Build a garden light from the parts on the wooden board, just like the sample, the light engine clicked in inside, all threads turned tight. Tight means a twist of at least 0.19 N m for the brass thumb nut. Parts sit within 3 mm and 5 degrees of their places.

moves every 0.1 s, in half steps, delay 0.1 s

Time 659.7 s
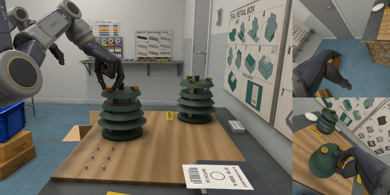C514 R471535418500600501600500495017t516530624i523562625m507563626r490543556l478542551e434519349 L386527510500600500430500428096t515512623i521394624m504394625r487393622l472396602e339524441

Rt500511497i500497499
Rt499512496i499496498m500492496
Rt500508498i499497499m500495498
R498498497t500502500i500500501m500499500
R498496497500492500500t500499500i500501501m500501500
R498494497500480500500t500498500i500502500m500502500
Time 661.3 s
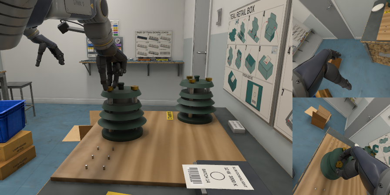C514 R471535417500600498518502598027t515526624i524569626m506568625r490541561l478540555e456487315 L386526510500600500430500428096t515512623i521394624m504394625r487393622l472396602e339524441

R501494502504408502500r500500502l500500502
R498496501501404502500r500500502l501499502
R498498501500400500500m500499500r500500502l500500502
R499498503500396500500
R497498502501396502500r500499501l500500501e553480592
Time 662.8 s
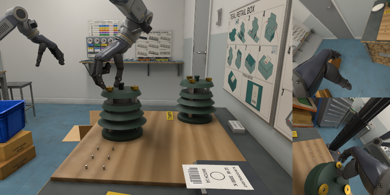C514 R471534417499600500411499455027t515526624i524568626m507568625r490540566l478539560e484468360 L386526510500600500430500428096t515512623i521394624m504394625r487393622l472396602e339524441

R497506499t500505500
R497506499501508497500t500505500i500494500m500495500
R499504498501518497500t500502499i500499499m500499499
R499502498500546500500t501508498i499497499m500497499r500501499l501500499
R499502498500580500500t502513496i499495498m499495498r500500497l501500497e488520434
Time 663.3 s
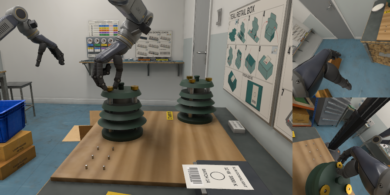C514 R471535417500600500408500461019t515529625i524563626m507564626r490540566l478539560e483469359 L386526510500600500430500428096t515512623i521394624m504394625r487393622l472396602e339524441

R499500498500600500500t502515496i499493498m499494498
R498500497500604500500i499492498m499493497r500500497l501500497e468524404
R498500497502604499500r500500497l501500497
R497500499502604499500t503513496r500500497e452520405
R499500498500604500500r500500497l500500498
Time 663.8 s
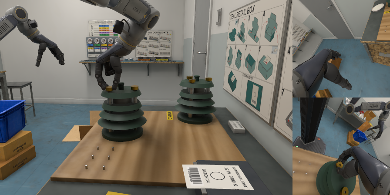C514 R471535417500600499412500547017t514531624i524563625m506563625r490540562l479539556e476476336 L386526510500600500430500428096t515512623i521394624m504394625r487393622l472396602e339524441

R499500498500604500500r500500497l500500498e448508422
R499500498502598499500e448512436
R499500498502592499500e450520454
R498500497500588500500r499501499l500501499
R496500498500586500500e453548488
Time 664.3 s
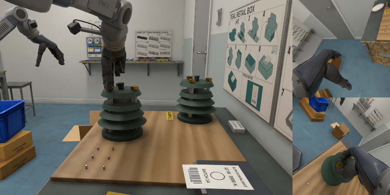C514 R471535417500600500487500599017t515531624i525563626m506563625r491540558l479539553e462480316 L386526510500600500430500428096t515512623i521394624m504394625r487393622l472396602e339524441

R497500499499586498500
R497500499499594498500r500501499l500501499
R499500498499602498500
R502500499498606501500
R501500502498604501500i498491497r500502499l500501499
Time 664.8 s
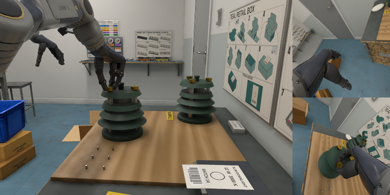C514 R471535417500600501567499574017t515531624i525563626m506563625r490541557l478541551e447501320 L386526510500600500430500428096t515512623i521394624m504394625r487393622l472396602e339524441

R500500500497596499500
R499498498497586499500
R498500497497570499500t502515496i498494498m501495498e467536589
R498500497497538499500
hold
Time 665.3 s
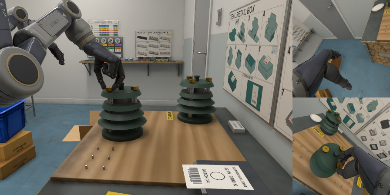C514 R471535418500600501600500499017t515530624i524562625m506562625r490543556l478542551e436518347 L386526510500600500430500428096t515512623i521394624m504394625r487393622l472396602e339524441

R498500497
hold
Rt501509498i499495499m500497499
R498500497500496500500t500501500i500499500m500499500
R498498497500490500500t500499500i500501500m500501500
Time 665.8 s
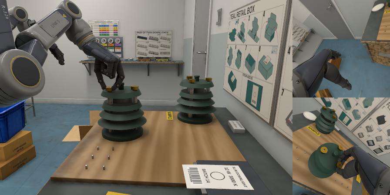C514 R471535418500600500600500494017t515530624i524563625m506563625r490543556l478542551e436519349 L386526510500600500430500428096t515512623i521394624m504394625r487393622l472396602e339524441

R498494497500480500500t500497500i500502500m500503500
R499490498500462500500t499497500i500503500m500504500e515486461
R500492500500434500500e531466424
R499498498500414500500i500502500r500499502l500499501e536446399
R497500495501408502500r500497503l501498505
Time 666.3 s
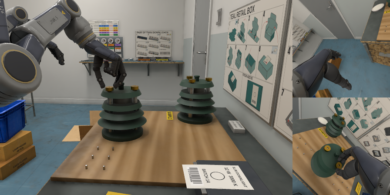C514 R471534418500600499597500526025t515526624i524566626m506567625r490543556l478542551e439515339 L386526510500600500430500428096t515512623i521394624m504394625r487393622l472396602e339524441

R498500497501406502500r500498506l500499504
R497498499501406502500r500499504l501498504
R497498499501406502500l500499504
R500500500501408502500r500500502l501499504
R501498502503410501500m500502501r500500502l500500502
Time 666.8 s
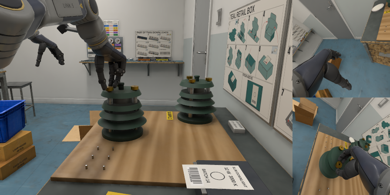C514 R471534417500600498540501591026t515526624i524567626m506567625r490540562l479539556e452493316 L386526510500600500430500428096t515512623i521394624m504394625r487393622l472396602e339524441

R501496502503410501500m500501500r500500502l500500501e553442511
R501496502503410501500r500500502
R498496501501408502500r500500502
R498498501501406502500l501500501
R499498503501406502500r500500501
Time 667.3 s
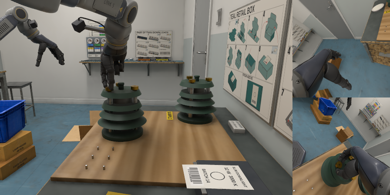C514 R471534417500600499457501590027t515526624i524567626m506568625r490540565l478539559e466479321 L386526510500600500430500428096t515512623i521394624m504394625r487393622l472396602e339524441

R498498504501416502500e547486572
R497498502502450499500
R497498499502484499500
R498498497500498500500
hold
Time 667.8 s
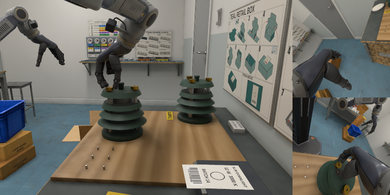C514 R471534418500600500414500552027t515526624i524567626m506568625r490540566l479539559e475477334 L386526510500600500430500428096t515512623i521394624m504394625r487393622l472396602e339524441

R497500499t500506500i500494500m500495500
R498504501
R498508501500502500500i500494500m500495500
R497506499500510500500t500501500i499498500m500499500
R497504499499526498500t501507498i499496499m500498499l500500499
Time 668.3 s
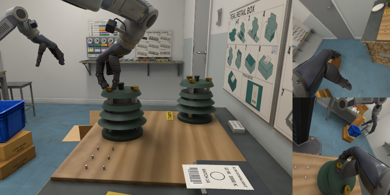C514 R471535417499600500415499552019t515529625i524563626m506564625r490540566l479539559e475477334 L386526510500600500430500428096t515512623i521394624m504394625r487393622l472396602e339524441

R499502498499556498500t501513496i499494498m500495498r500500497l500500498e472508454
R499500498500584500500t502516495i499493497m500494497l501500497
R498500497500594500500r500500497e450508432
R496500498502594499500t502514496i498493498m499493498r500500497l501501497
R497500499500590500500i498492498
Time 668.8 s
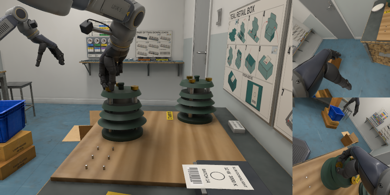C514 R471535417500600499458501591017t514531624i524562625m507565625r490540563l479539557e466479321 L386526510500600500430500428096t515512623i521394624m504394625r487393622l472396602e339524441

R497500499500586500500r500500497l500500498
R497500499500586500500t503513496m500493497r500500497l500500498e454552492
R497500499500590500500
R497500499499594498500
R502500499497596499500r499501498l500501498
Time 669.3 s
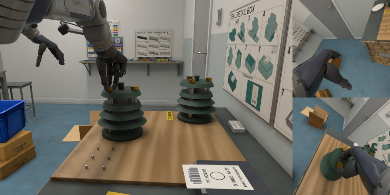C514 R471535417499600500539500592017t513531624i524562626m506565625r491540559l479540553e453490315 L386526510500600500430500428096t515512623i521394624m504394625r487393622l472396602e339524441

R505500497497598499500
R503500498498598501500
R503500498499594498500i499494498m500492497r500502499l500501499
R501500497497590499500
R498500497497570499500
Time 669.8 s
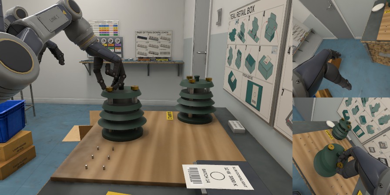C514 R471535418500600501597500526016t515531624i524561625m506564625r490541557l479541551e440514338 L386526510500600500430500428096t515512623i521394624m504394625r487393622l472396602e339524441

R497500495497534499500
hold
R498500494500500500500
hold
Rt499512497m499492497
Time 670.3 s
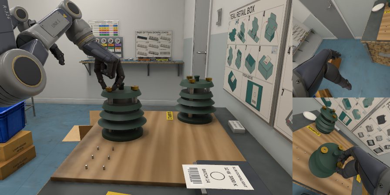C514 R471535418500600500600500494016t516532624i524562626m507565625r490542556l478541551e436519349 L386526510500600500430500428096t515512623i521394624m504394625r487393622l472396602e339524441

Rt499507499i499496499m499496499
R499500496498496501500t500501500i500499500m500499500
R499496496500488500500t500499500i500501500m501501500
R499494496499476498500t500497500i500503500m501503500e511492476
R501492497499456498500t500497499i500503499m500504499
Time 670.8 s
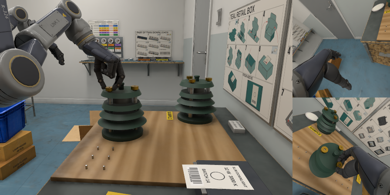C514 R471535418500600500600500499020t517530624i525564626m507566626r490542556l478541551e436519348 L386527510500600500430500428096t515512623i521394624m504394625r487393622l472396602e339524441

R502494499500430500500m500502500e523466422
R499498498501412502500t499498500i500503500r500499502l500499501
R496500498501406502500i499503500m500499500r500499504l500499503
R496500498501406502500t499498501m499499500r500497505l501497504
R498498497501404502500t499499500i499500500r500499506l501499505
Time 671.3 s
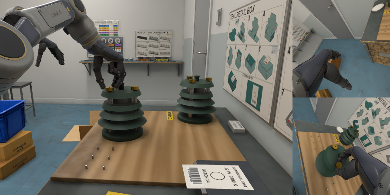C514 R471534417500600499575501566026t516527624i524568625m507568625r490541559l478540553e443508327 L386526510500600500430500428096t515512623i521394624m504394625r487393622l472396602e339524441

R497498499501404502500
R500500500503408501500r500501503l500500503
R501498502503410501500r500500502
R500496500503412501500l500500502
R500496500503410501500
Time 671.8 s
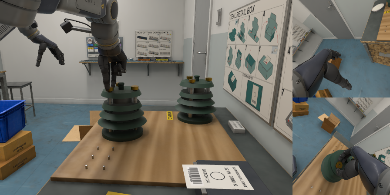C514 R471534417500600499497501600027t515526624i523568625m506568625r490540565l479539558e459483315 L386526510500600500430500428096t515512623i521394624m504394625r487393622l472396602e339524441

R500498500503408501500r500500501
R499498503501406502500
R498498501500406500500
R498498501500418500500
R498498501500454500500
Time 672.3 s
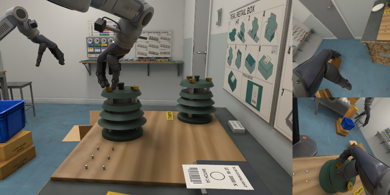C514 R471534417500600500422500562027t515526624i523568625m506568625r490540566l479539559e472478329 L386526510500600500430500428096t515512623i521394624m504394625r487393622l472396602e339524441

R497498499500486500500
hold
hold
hold
R498504501t500501500i500498500m500498500
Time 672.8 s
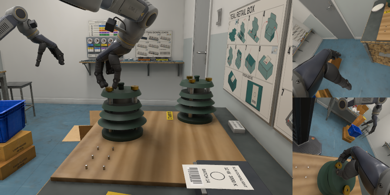C514 R471534417500600500414500552027t515526624i523568625m506568625r490540566l479539559e475477334 L386526510500600500430500428096t515512623i521394624m504394625r487393622l472396602e339524441

R498508501t500504500i500495500m500495500e501498502
R497506499500510500500m500495500e497498492
R497500499500524500500t500504500i500495500m500495500
R496500498500554500500i500499499m500499499
R498500497499582498500t501508498i499497499m500497498r500500498l500500498e456512433
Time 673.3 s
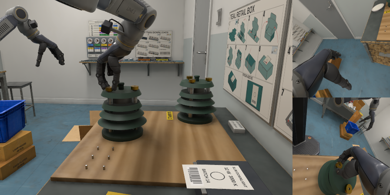C514 R471535418500600499422500563020t515528625i524563626m506563626r490540566l479539559e474477332 L386526510500600500430500428096t515512623i521394624m504394625r487393622l472396602e339524441

R498498497501594497500t502514496i499496498m500494497r500500497l501500497
R499498498502594499500t502512496i499495498
R499498498500590500500t501512497i499493499m500491497r500500497l501501498
R497498499500586500500i499493499r500500497l500500498
R497500499500586500500i499493498l500500498
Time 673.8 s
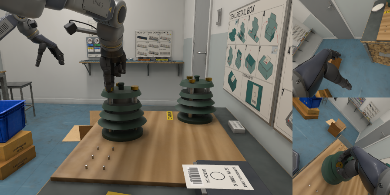C514 R471536417500600499497501600017t515531624i523563625m507564625r490540562l479540556e462481316 L386526510500600500430500428096t515512623i521394624m504394625r487393622l472396602e339524441

R497500499500588500500r500500497l500500498
R497498499499592498500
R499498498499596498500t502513496m499492497r500501497l500501498
R502500496499600498500t505512496i500496499l500501498
R503500498497598499500
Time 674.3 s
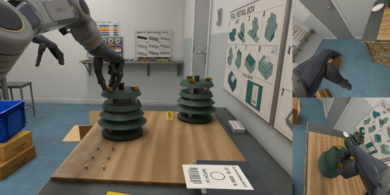C514 R471535418500600501574500567017t515531624i523561625m507565626r491541558l479540553e447501321 L386526510500600500430500428096t515512623i521394624m504394625r487393622l472396602e339524441

R502498499498594501500t502511497i499495499m499489496r499501499l500501499
R499500498500588500500
R498500497497572499500
R495500496497538499500i499496499m500491496r500501499
hold
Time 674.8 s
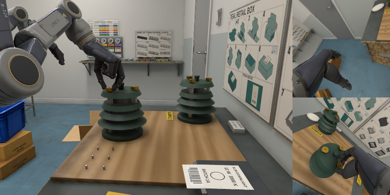C514 R471535418500600500600500496016t516531624i524561625m506564626r490542557l478542551e436518347 L386527510500600500430500428096t515512623i521394624m504394625r487393622l472396602e339524441

hold
Rt500510497m500492496
R498498497498494501500t500504499i500498499m500496498
R498494497498482501500t500499500i500501500m499500500e511494483
R498492497499466498500t500498500i500502500m499502500
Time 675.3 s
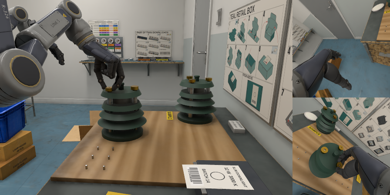C514 R471535418499600500600501497017t517531624i524562625m507565626r490542556l478542551e436519349 L386527510500600500430500428096t515512623i521394624m504394625r487393622l472396602e339524441

R501492497499438498500t500496500i500502500m500503500e521474434
R499496498500414500500t500496500i500503500e531452403
R499500498501404502500t499498500i500504500m500503500r500499502l500499501
R498502497501400502500t499499500m500501499r500499504l501497503
R496500498501400502500l501498505
